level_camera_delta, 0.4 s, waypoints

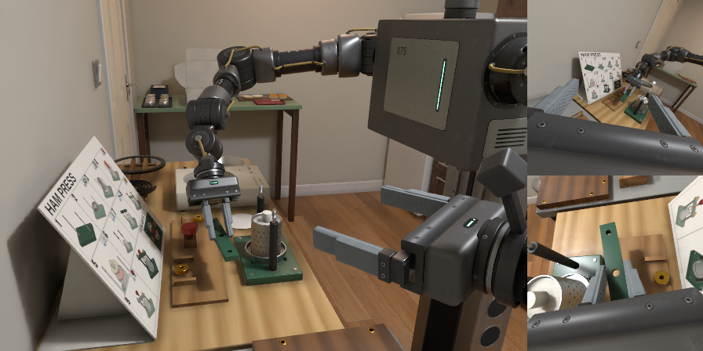R -84 424 806, 22 75 -62, -94 0 -34, 28. L 104 186 394, -70 7 71, 71 -9 70, 110. Camera 1364, 1 34 94, 100 -2 0

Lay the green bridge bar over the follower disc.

R560420530501511500491 L500500500500500500500
